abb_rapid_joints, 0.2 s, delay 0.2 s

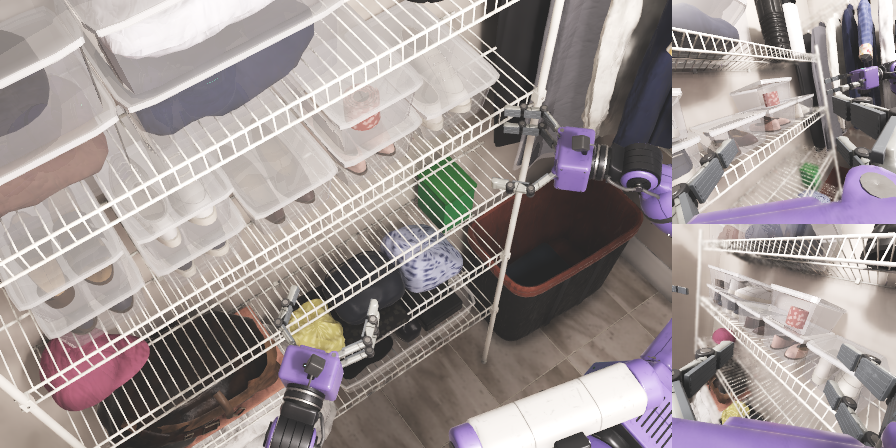R joints 40 94 21 110 -65 46 -3, 494 -245 1605, 75 65 -6, 66 -75 9, 128. L joints 35 84 27 128 -75 35 12, 428 159 1584, 63 -77 12, -77 -63 -2, 128. Torso joints 537. Camera -123 416 2735, 49 -25 -84, -55 -83 -8
T_ROB_R: MoveAbsJ [39.9,94.0,21.0,110.2,-65.3,45.8,-3.2], vmax, fine, tool0;
T_ROB_R: g_MoveTo 127.9;
T_ROB_L: MoveAbsJ [35.2,84.0,27.1,127.8,-74.7,35.1,12.1], vmax, fine, tool0;
T_ROB_L: g_MoveTo 128.0;
Set_torso [537.1];

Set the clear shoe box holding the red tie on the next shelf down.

T_ROB_R: MoveAbsJ [64.2,95.9,-7.0,104.7,-63.8,40.9,-2.4], vmax, fine, tool0;
T_ROB_L: MoveAbsJ [55.7,93.4,2.7,122.7,-71.2,28.8,14.0], vmax, fine, tool0;
Set_torso [535.7];
